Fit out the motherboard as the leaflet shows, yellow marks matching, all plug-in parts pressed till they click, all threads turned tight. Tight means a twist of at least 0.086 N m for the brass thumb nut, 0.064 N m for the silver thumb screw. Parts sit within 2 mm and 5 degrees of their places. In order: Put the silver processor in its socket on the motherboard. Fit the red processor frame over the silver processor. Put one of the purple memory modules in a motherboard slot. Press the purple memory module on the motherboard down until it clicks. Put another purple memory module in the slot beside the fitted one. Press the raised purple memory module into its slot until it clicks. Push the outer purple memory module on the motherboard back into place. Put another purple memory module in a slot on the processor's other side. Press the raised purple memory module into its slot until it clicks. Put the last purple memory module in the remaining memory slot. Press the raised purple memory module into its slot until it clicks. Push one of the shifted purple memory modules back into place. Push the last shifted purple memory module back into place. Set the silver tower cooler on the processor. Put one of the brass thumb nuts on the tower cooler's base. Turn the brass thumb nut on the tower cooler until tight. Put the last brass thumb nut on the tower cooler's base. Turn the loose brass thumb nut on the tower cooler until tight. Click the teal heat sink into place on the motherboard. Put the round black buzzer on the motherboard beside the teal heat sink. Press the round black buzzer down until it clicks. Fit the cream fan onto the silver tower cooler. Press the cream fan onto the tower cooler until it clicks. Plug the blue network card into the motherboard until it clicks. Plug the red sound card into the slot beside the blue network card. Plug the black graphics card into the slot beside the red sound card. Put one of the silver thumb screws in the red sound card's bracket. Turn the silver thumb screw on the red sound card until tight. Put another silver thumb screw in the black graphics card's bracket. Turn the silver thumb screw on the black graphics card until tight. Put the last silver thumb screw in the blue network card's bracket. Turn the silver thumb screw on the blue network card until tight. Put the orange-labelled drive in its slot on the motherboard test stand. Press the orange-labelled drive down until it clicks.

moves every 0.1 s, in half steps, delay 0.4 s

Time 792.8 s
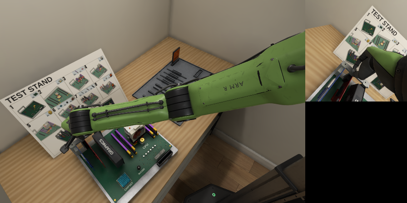C551 R425656332502600504418499558001t512534624i518557626m506545569r490541562e518596326

Rt494499500i506502500
Rt489503500i510498500
Rt489506500i511495500
Rt494507499i506494499
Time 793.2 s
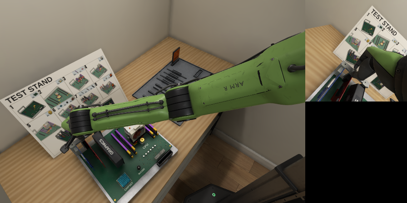C551 R425656332502600504418499558006t516531625i515560626m506545569r490541562e518596326

Rt502509499i500492498
Rt508511498i495489497
Rt510511498i494488496
Rt510506499i495492498
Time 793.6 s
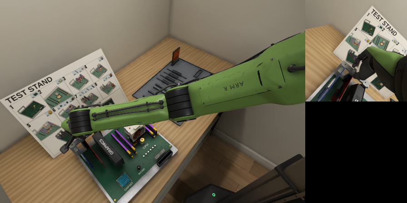C551 R425656332502600504418499558005t505532625i526559626m506545569r490541562e518596326

Rt510506499
Rt511507498
Rt511509497i497492496
Ri496491495
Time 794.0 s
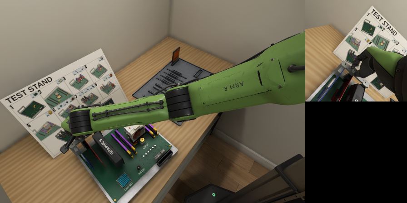C551 R425656332502600504418499558000t506539624i525553625m506545569r490541562e518596326

Rt511511496
Ri497490496
Rt510513496
hold
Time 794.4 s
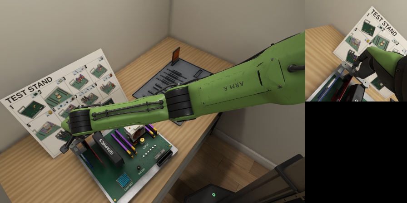C551 R425656332502600504418499558000t508536624i523554626m506545569r490541562e518596326

Rt504498500i498502500
Rt503495500i498505500
Rt501496500i499504500
Rt497498500i504503500
